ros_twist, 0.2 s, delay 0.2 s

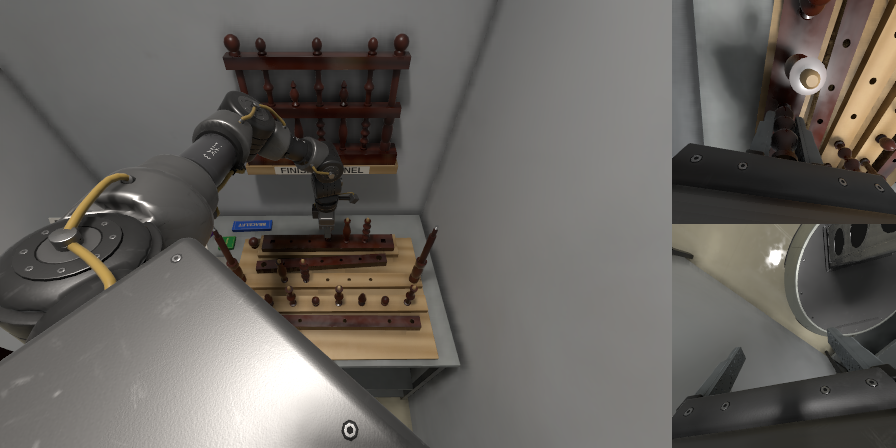R 10 -298 622, 1 2 -100, 1 100 2, 110. L 537 432 892, 0 0 -100, -77 -63 0, 25. Base. Head 39 50. Camera 110 49 1608, 50 41 -77, 63 -78 0

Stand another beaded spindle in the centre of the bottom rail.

right_twist: {linear: {x: 0.000, y: 0.000, z: 0.000}, angular: {x: 0.00, y: 0.00, z: 0.00}}
right_gripper: {position: 0.110}
left_twist: {linear: {x: -0.002, y: 0.003, z: -0.017}, angular: {x: 0.00, y: 0.00, z: 0.00}}
left_gripper: {position: 0.000}
cmd_vel: {linear: {x: 0.000, y: 0.000}, angular: {z: 0.00}}
head: {pan: 0.00, tilt: 0.00}
